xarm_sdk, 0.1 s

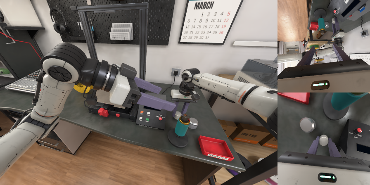R 606 -124 766, -1 0 -100, -11 99 0, 39. L 411 -1 1020, 40 -78 -48, 89 45 0, 80. Base. Camera 157 20 1200, 81 19 -55, 22 -97 0
right.set_servo_cartesian([606.1, -124.2, 766.4, 179.9, -0.3, -173.9])
right.set_gripper_position(256)
left.set_servo_cartesian([411.3, -1.3, 1019.9, 179.8, 61.4, 116.6])
left.set_gripper_position(533)
base.move(0.0, 0.0, 0.0)

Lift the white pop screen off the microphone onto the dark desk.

right.set_servo_cartesian([606.1, -124.2, 757.4, 179.9, -0.1, -173.9])
right.set_gripper_position(226)
left.set_servo_cartesian([411.5, -1.7, 1019.8, 179.7, 61.3, 116.4])
base.move(-0.2, 0.0, 0.0)
